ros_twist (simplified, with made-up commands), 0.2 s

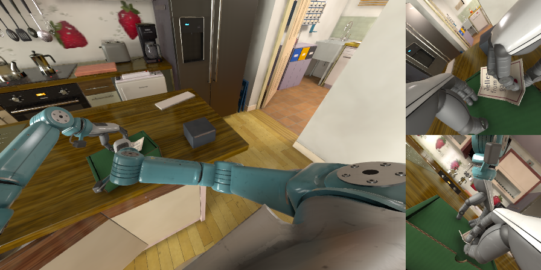R 532 27 100, 41 -2 -91, 91 2 41, 4, tips 16 38 123, 21 55 124, 4 58 124. L 625 53 96, 2 -3 -100, -47 88 -3, 40, tips 15 -20 125, 21 -75 125, 5 -74 125. Base. Head -32 43. Camera 95 -44 520, 63 -39 -68, -52 -85 0

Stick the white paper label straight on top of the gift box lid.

right_twist: {linear: {x: -0.002, y: -0.010, z: 0.004}, angular: {x: -0.03, y: -0.57, z: -0.26}}
right_gripper: {position: 0.012}
right_thumb: {thumb_x: 0.000, thumb_y: -0.024, thumb_z: 0.007}
right_index: {index_x: 0.000, index_y: 0.027, index_z: 0.009}
right_middle: {middle_x: 0.000, middle_y: 0.017, middle_z: 0.009}
left_twist: {linear: {x: 0.000, y: 0.000, z: 0.000}, angular: {x: 0.00, y: 0.00, z: 0.00}}
left_gripper: {position: 0.040}
left_thumb: {thumb_x: -0.001, thumb_y: 0.006, thumb_z: -0.001}
left_index: {index_x: 0.000, index_y: 0.000, index_z: 0.000}
left_middle: {middle_x: 0.000, middle_y: 0.000, middle_z: 0.000}
cmd_vel: {linear: {x: 0.000, y: 0.000}, angular: {z: 0.00}}
head: {pan: 0.00, tilt: 0.00}
